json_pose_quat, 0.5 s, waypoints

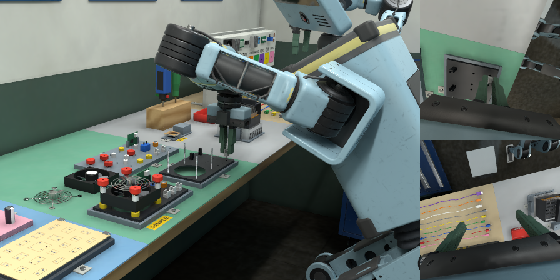R 376 -480 273, 0 0 -100, 0 100 0, 110. L 379 107 49, 0 1 -100, -100 0 0, 11. Base. Camera -185 1335 470, 43 -86 -28, -89 -46 4
{"right": {"position": [0.376, -0.480, 0.273], "rotation": [0.001, 0.000, 1.000, 0.000], "gripper": 0.110}, "left": {"position": [0.379, 0.107, 0.049], "rotation": [0.002, -0.706, 0.708, 0.004], "gripper": 0.011}, "base": [0.000, 0.000, 0.000]}

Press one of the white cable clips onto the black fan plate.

{"left": {"position": [0.379, 0.107, 0.043], "gripper": 0.000}}
